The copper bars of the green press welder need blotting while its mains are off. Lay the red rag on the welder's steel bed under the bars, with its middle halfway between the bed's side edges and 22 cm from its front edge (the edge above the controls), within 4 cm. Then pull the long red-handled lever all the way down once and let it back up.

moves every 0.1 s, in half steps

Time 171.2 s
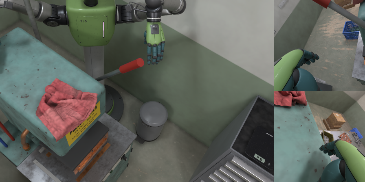C556 R378702418500600500514500401096t515488623i521606624m504606625r487607622l472604602e343699506 L533703434500600501485499599096t515512623i521394624m504394625r487393622l472396602e573700515

Lr500501500
L492498501500500502500t500494501i500506501m500506500r500506500l500504502
L478494498497498504500t500489501i500511501m500512500r500512500l500509504
L456488496495496507500t500488501i500512501m500512500r500512500
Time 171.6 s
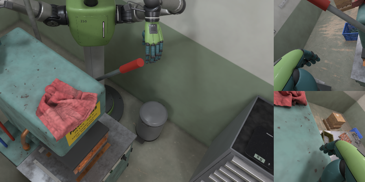C556 R379702418500600500514500401096t515488623i521606624m504606625r487607622l472604602e343699506 L531702433498600500484500599090t515506624i521401626m504400625r487400622l472400605e572700515

L436484495492496513500t500494500i500505500m500505500r500505500
L422480494489494516500t500495500i500504500m500505500r500505500l501504502
L412478492489492518500t500494501m500502500
L406476491489492518500t501480500i500510501m500506500
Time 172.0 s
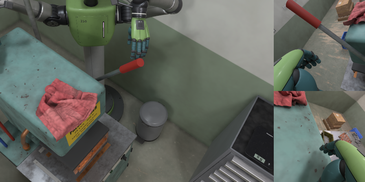C556 R379702418500600500514500401096t515488623i521606624m504606625r487607622l472604602e343699506 L512697431486599491479506598072t515495625i521409626m504408625r488409622l473407608e566697512

L404476489489494518500t500496500i500501500m500501500l500501501e460476487
L408478483488492520500t500487499i500507500m500505500
L409482473486492520500t499510499i500496499m500499500
L414488460486492520500
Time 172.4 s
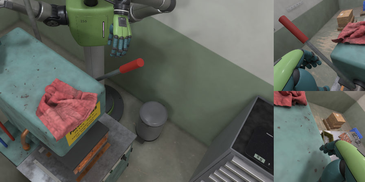C556 R379702418500600500514500401096t515488623i521606624m504606625r487607622l472604602e343699506 L491693426473594481472512595062t515489625i521413626m504411625r488409622l473408608e557692508

L420490449486490520500
L428494438487490518500
L436498429487492518500
L441504420489492518500
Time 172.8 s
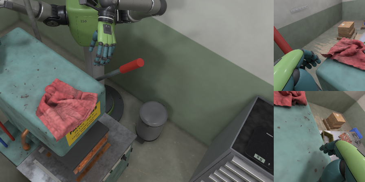C556 R378702418500600500514500401096t515488623i521606624m504606625r487607622l472604602e343699506 L475691411462588470463516592071t515496624i521410625m504410625r488409622l473409608e545692499

L448506417489490516500
L450506416487490516500
L452506416487490516500
L455506421489492514500
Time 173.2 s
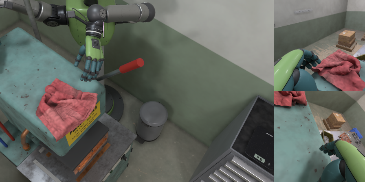C556 R379702418500600500514500401096t515488623i521606624m504606625r487607622l472604602e343699506 L464693392455580460455519587072t515496624i521410625m504410625r488409622l473409608e531696491

L458506427489492514500
L466504443490492510500
L477504459493494507500
L486502475495498505500
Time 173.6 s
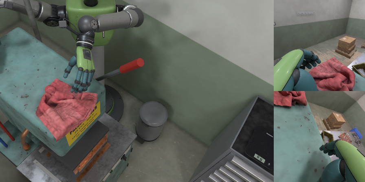C556 R378702418500600500514500401096t515488623i521606624m504606625r487607622l472604602e343699506 L458693381452574453450520584072t515496624i521410625m504410625r488409622l473409608e518700485

hold
hold
hold
L500500498t500498500i500501500m500501500l500501500
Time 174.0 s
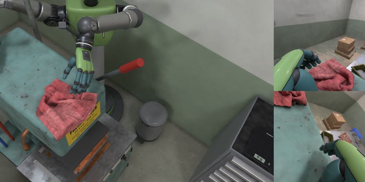C556 R378702418500600500514500401096t515488623i521606624m504606625r487607622l472604602e343699506 L457693380451574453450521584072t515496624i521410625m504410625r488409622l473409608e517700485

L496508489t500493500i500506500m500505500r500505500l500505501
L494516479
L491528470t500494500i500506500m500505500r500505500
L490538466t500495500i500506500m500505500r500505500l499498499
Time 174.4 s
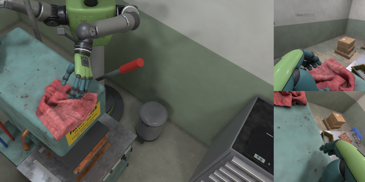C556 R378702418500600500514500401096t515488623i521606624m504606625r487607622l472604602e343699506 L456697376451574453450520584060t515490624i521416625m504414625r488414622l474417611e513703483

L492542474500498500500t500496500i500505500m500505500r500505500l499497498
L493542484t500496500i500505500m500505500r500505500l499497498
L497534491t500496500i500505500m500505500r500505500l499497498
L499530494t500496500i500505500m500505500r500505500l499492498
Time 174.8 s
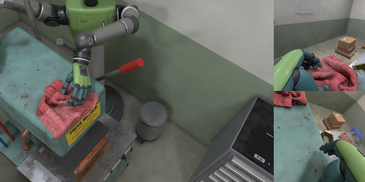C556 R379702418500600500514500401096t515488623i521606624m504606625r487607622l472604602e343699506 L455706372452574453449521584047t515484624i521423625m504422625r488421622l473417611e513707480

Lt500496500i500505500m500505500r500505500
Lt500496500i500505500m500505500r500505500
Li500505500m500505500r500505500
Lt500497500i500504500m500505500r500505500
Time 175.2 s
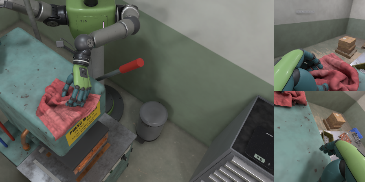C556 R378702418500600500514500401096t515488623i521606624m504606625r487607622l472604602e343699506 L455707372452574453449520584036t515480624i521429625m504428625r488427622l472410609e514707480

L500498500t500497500i500504500m500505500r500505500
Lt500497500i500505500m500505500r500505500
L500498500t500497500m500505500r500505500
L500498500t500497500i500505500m500505500r500505500
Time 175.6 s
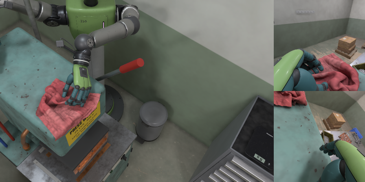C556 R378702418500600500514500401096t515488623i521606624m504606625r487607622l472604602e343699506 L455707371452574453449520584028t515477624i521434625m504434625r488433622l472410609e514707480

Lt500497500i500505500m500505500r500505500
L498498500t500497500i500505500m500505500r500505500
Lt500497500i500505500m500505500r500505500
L500498500t500497500i500505500m500505500r500505500
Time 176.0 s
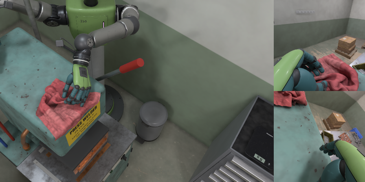C556 R378702418500600500514500401096t515488623i521606624m504606625r487607622l472604602e343699506 L455707371452574453449520584017t515473624i521441625m504441626r488440622l472410609e513707480

Lt500497500i500505500m500505500r500505500
L500498500t500496500i500505500m500505500r500505500
Li500505500m500506500r500505500
L500498500t500496500i500506500m500506500r500505500
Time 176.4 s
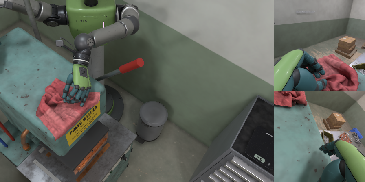C556 R378702418500600500514500401096t515488623i521606624m504606625r487607622l472604602e343699506 L455706371452574453449520584007t515469624i521447626m504447626r488446622l472410609e513707480

Lt500496500i500506499m500506499r500506500
Lt500496500i500506498m500505499r500506500
Lt500496500
Lt500496500i500501500m500502500
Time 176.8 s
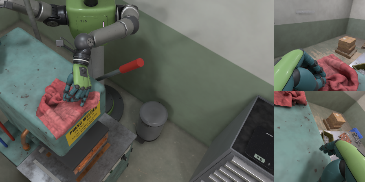C556 R378702418500600500514500401096t515488623i521606624m504606625r487607622l472604602e343699506 L455706371452574453449520584000t515465624i521453624m504453625r488452622l472410609e513707480

Lt500496500
L501492504t500495500
L504478509t500495500
L507460519t500494499
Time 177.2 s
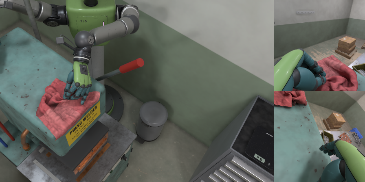C556 R378702418500600500514500401096t515488623i521606624m504606625r487607622l472604602e343699506 L455703373452574453449520584000t515462625i521451625m504453625r488452622l472410609e513706481

L507444530t500493499r500501500
L508432544498502498500t500492499
L507424560499504496500
L506424566499504496500t500493499i500503499
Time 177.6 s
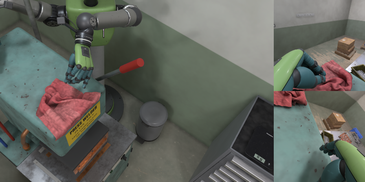C556 R379702418500600500514500401096t515488623i521606624m504606625r487607622l472604602e343699506 L457688384452574453451522584000t515460626i521450626m504453626r488453622l472410609e515699486

L502428565499502496500t500498499i500499500m500497500r500496500
L502440555501502496500t500498499
L503458541501502496500t500497499
L502474523t501495498i500501499
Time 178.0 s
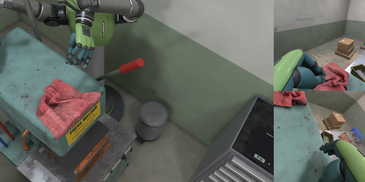C556 R378702418500600500514500401096t515488623i521606624m504606625r487607622l472604602e343699506 L458676394454575453453524585000t515461626i521451625m504450626r488450622l472409609e517692492

Li499500500
L498498502i500499500
Lt501494499i500500499
Lt501494498m500501499
hold
